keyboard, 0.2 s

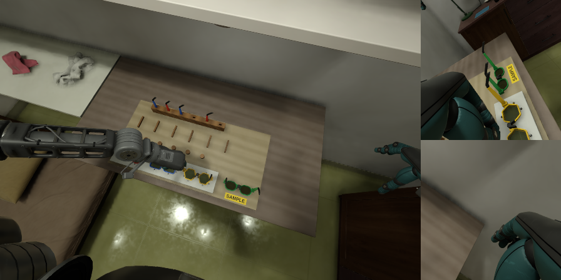R 476 481 99, 0 100 0, 30 0 96, 96, tips 15 -12 123, 21 106 124, 4 106 125, -13 107 122. L -125 654 139, 0 100 0, -99 0 11, 0, tips 15 -42 124, 17 -50 125, 6 -44 69, -10 -41 61. Base. Head 17 69. Camera 821, 0 93 36, 100 0 0

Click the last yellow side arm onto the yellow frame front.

L> r6 thumb -1 5 2 index -1 -7 1 middle 0 0 2 ring 0 1 2
